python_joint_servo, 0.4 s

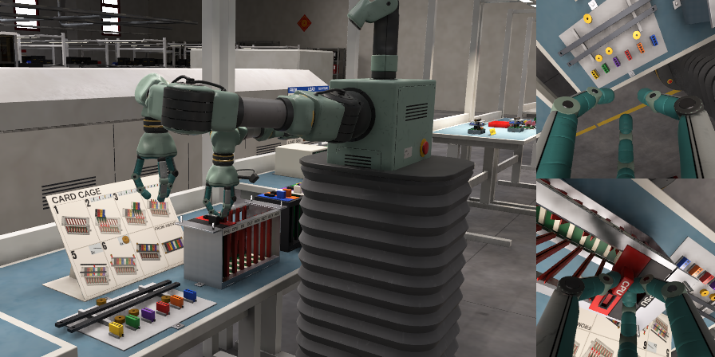R joints 79 -4 -90 84 -138 108 143, 446 122 194, 3 1 -100, 0 100 1, 7, tips 0 -15 144, 4 9 141, -5 9 142. L joints 106 73 -102 113 -121 112 -87, 410 410 314, 0 0 -100, 0 -100 0, 34, tips 0 25 147, 21 -12 147, -22 -12 147. Torso joints 449. Base. Camera -562 1376 627, 55 -81 -20, -83 -56 2
right.servo_j([1.374, -0.078, -1.567, 1.459, -2.410, 1.894, 2.497])
right.gripper.move(0.007)
right.move_thumb(0.000, -0.015, 0.144)
right.move_index(0.004, 0.009, 0.141)
right.move_middle(-0.005, 0.009, 0.142)
left.servo_j([1.851, 1.280, -1.772, 1.966, -2.112, 1.954, -1.525])
left.gripper.move(0.034)
left.move_thumb(0.000, 0.025, 0.147)
left.move_index(0.021, -0.012, 0.147)
left.move_middle(-0.022, -0.012, 0.147)
torso.move(0.449)
base.move(0.000, 0.000, 0.000)

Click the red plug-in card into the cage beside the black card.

right.servo_j([1.372, -0.078, -1.566, 1.460, -2.411, 1.892, 2.499])
right.gripper.move(0.000)
right.move_thumb(0.000, -0.010, 0.141)
right.move_index(-0.002, 0.004, 0.138)
right.move_middle(0.001, 0.004, 0.139)
left.servo_j([1.851, 1.282, -1.771, 1.970, -2.113, 1.955, -1.523])
